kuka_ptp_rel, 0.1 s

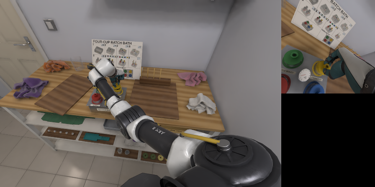R joints 50 0 50 -29 -77 52, 659 -312 152, 0 0 -100, 62 -79 0, 11, tips 15 29 124, 24 55 126, 6 55 125, -10 43 56, -22 42 51. Torso joints 450. Base. Head -37 45. Camera 58 -53 695, 57 -43 -71, -60 -80 0

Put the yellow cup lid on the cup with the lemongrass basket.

PTP_REL {A1 -0.40, A2 -0.04, A3 0.10, A4 -0.63, A5 0.65, A6 0.60}
GRIP(0.0)
